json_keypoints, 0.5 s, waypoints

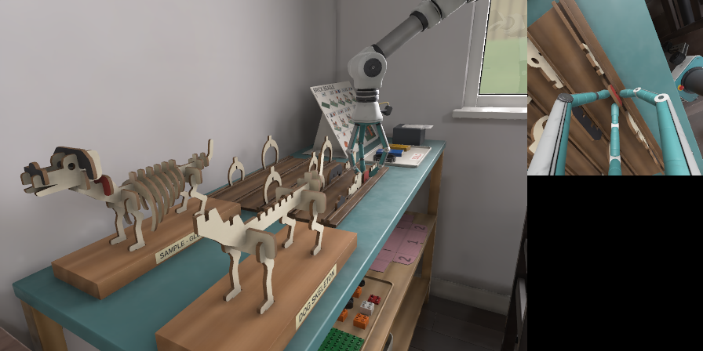R 235 -528 40, 0 0 -100, -1 100 0, 22, tips 0 -18 200, 15 8 199, -15 8 199. Base. Camera 471 459 342, 6 -95 -29, -100 -4 -5
{"arm": {"points": [235.9, -528.2, 159.8, 235.6, -549.4, 39.9, 235.1, -507.3, 39.8], "thumb": [0.0, -17.8, 199.7], "index": [15.3, 8.2, 199.1], "middle": [-15.0, 8.4, 199.3]}, "base": [0.0, 0.0, 0.000]}

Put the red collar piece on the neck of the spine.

{"arm": {"points": [235.9, -528.1, 159.8, 235.5, -538.2, 39.9, 235.3, -518.2, 39.8], "thumb": [0.0, -10.8, 199.7], "index": [1.1, 1.0, 197.7], "middle": [-9.0, 5.4, 199.3]}, "base": [0.0, 0.1, 0.000]}
